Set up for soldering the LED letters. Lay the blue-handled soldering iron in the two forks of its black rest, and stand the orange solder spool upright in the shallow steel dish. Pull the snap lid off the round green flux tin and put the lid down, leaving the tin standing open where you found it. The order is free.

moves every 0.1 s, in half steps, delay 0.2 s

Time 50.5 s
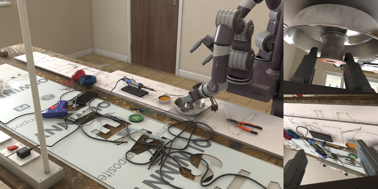C525 R575637665430571489560550438090e664547679 L555669596456562565417500444048e586564565

L502502501498500499524
hold
hold
hold
hold
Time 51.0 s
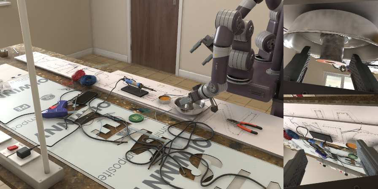C525 R575637665430571489560550438090e664547679 L555670596456563564417500444072e586565565

hold
L503492499
L504484497
L506468492
L508456486498500499500
L510446473497500496500
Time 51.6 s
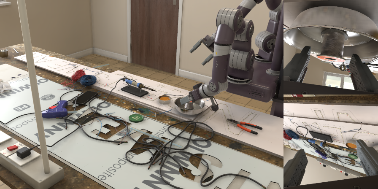C525 R575637665430571489560550438090e664547679 L556666595456563564417500444072e588561567

L512440461496500495522
L513438446492500494500
L513442439489502492500
L511450442489502492500
L509460450489500494500
